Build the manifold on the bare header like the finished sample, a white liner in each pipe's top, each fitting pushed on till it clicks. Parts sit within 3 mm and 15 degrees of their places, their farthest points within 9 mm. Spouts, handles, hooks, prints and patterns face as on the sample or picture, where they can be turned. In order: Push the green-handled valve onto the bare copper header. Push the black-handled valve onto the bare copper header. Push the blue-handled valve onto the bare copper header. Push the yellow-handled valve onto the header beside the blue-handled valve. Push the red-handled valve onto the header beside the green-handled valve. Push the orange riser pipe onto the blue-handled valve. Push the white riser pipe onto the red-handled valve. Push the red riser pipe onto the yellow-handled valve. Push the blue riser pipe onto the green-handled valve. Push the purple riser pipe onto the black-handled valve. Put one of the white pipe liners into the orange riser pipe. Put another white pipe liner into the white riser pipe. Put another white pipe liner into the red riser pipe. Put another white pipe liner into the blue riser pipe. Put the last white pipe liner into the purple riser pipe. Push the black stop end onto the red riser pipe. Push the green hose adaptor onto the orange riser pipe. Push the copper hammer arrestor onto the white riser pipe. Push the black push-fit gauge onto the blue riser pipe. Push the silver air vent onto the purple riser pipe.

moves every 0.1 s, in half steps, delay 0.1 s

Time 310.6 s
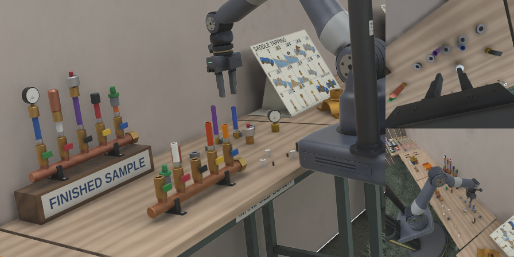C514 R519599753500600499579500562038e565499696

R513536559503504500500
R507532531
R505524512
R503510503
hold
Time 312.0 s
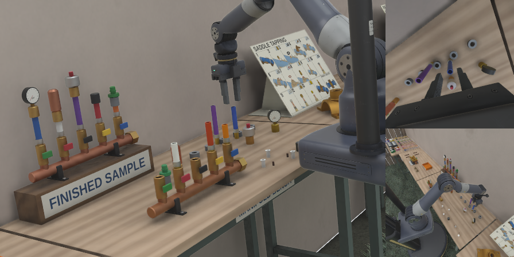C514 R521607767500600500580500560038e563508706

hold
R504510499
R507524499500502500500
R504540499
R502554499
R502558499
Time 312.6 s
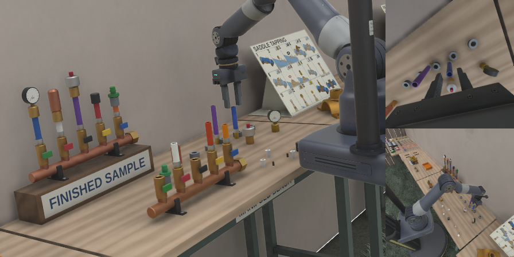C514 R522613767500600500581500559038e562510708

R502554499
R502550499
R502542499
R503528497
R502514499
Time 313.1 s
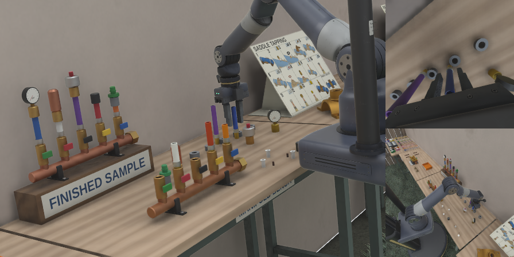C514 R522627767500600500581500559038e559517713

R502506499
hold
hold
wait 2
R503498500500500500462
hold
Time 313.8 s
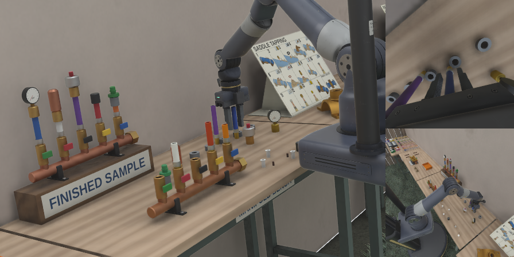C514 R522630767500600500581500559038e559518713

hold
hold
hold
hold
R502486499
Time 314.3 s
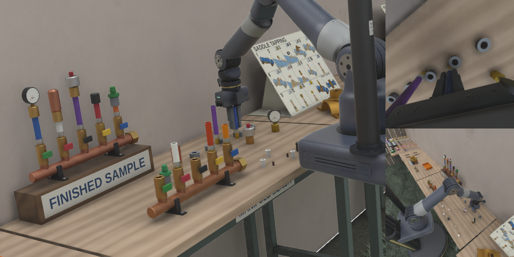C514 R522630767500600500581500559015e559518713

R500462497
R497436487500498500500
R489418468
R480418444500498500500
R476430424500498500500
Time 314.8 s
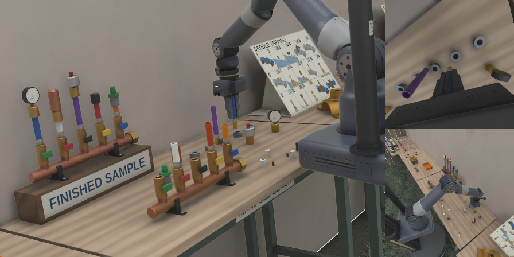C514 R520617764500600501580500560015e561511708

R472444412498496501500
R469454406497496500500
R468462402499496498500
R470468400500496500500
R467470397498496501500
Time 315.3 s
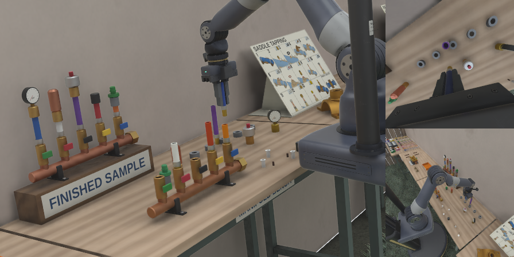C514 R512603740500600500578499562015e562498691

R469472399498496501500
R467472397500494500500
R467472397500494500500
R467474400498494501500
R467474400
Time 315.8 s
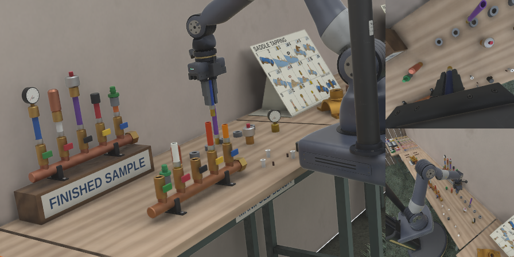C514 R503595712500600501575499566015e562490675

R468472402498496501500
R468472402499494498500
R468472402499494498500
R466472399498494501500
R467472397498494501500
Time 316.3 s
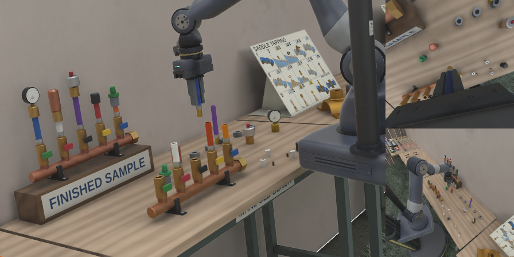C514 R493588685501600500572499569015e562488663

R469474399500494500500
R469474399
R470474400498496501500
R467474400498494501500
R467476400498494501500
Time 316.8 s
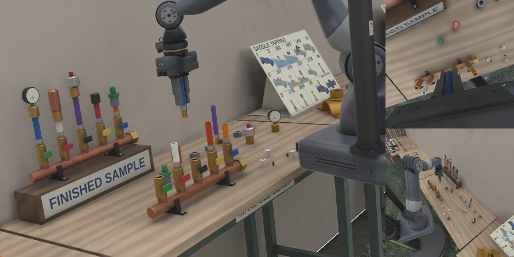C514 R483581657500600501569500573015e560488653

R467482397
R467488397500496500500
R467500397500494500500
R467512400
R471532405498496501500
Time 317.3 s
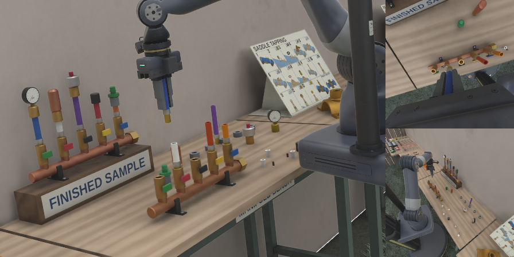C514 R474578629500600501565499576015e553493642

R474554418498496501500
R480570438
R491578464498498501500
R496568483
R501548494
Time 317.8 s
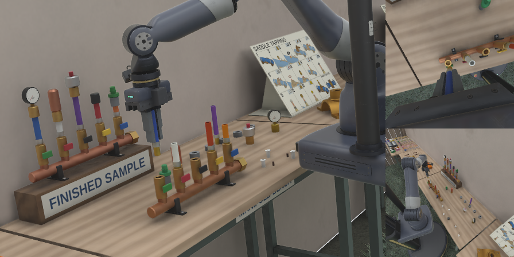C514 R467593609500600500563500578015e542503632

R502528499
hold
R501500502
R503498503500498500500
hold
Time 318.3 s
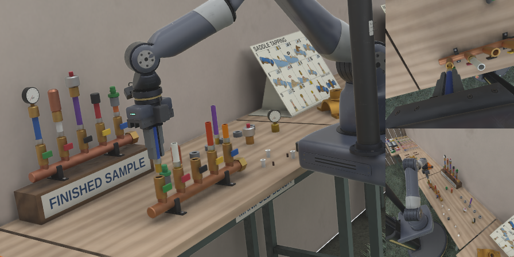C514 R467600608499600500563500578015e540506631

R501498502
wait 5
R503498503
hold
hold
hold
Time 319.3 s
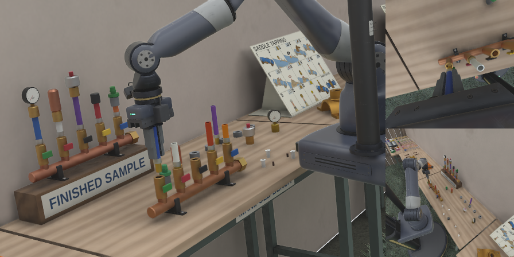C514 R467600608500600500562500578015e540506631

R498508501
R496518501
R498518501
R500510500
R503510500
R501512502
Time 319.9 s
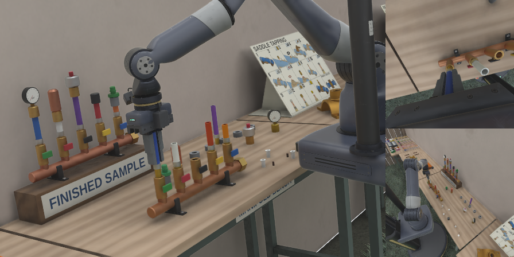C514 R466604608500600500562500578015e538508630

R501516502
R501514502
R501512502
R501508502
R501508502
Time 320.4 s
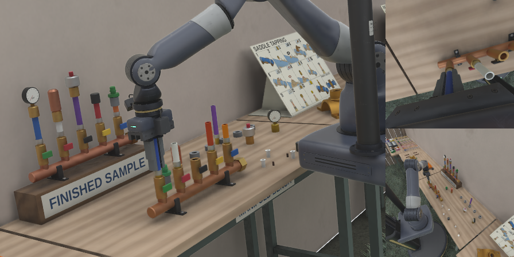C514 R466608608500600500562500578015e537509630

R501510502
R501514502
R501518502
R501522502
R503526503
R501528502
R501532502
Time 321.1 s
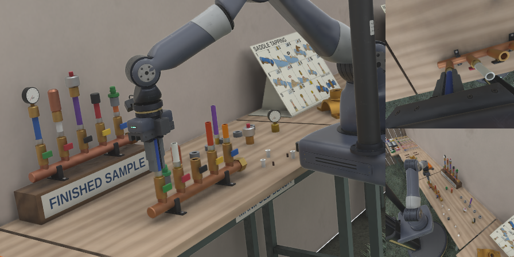C514 R466608608500600500562500578015e536510630

R501536502
R500540503
R500542503
R500546503
R501550502
hold
R500530503
R500508503
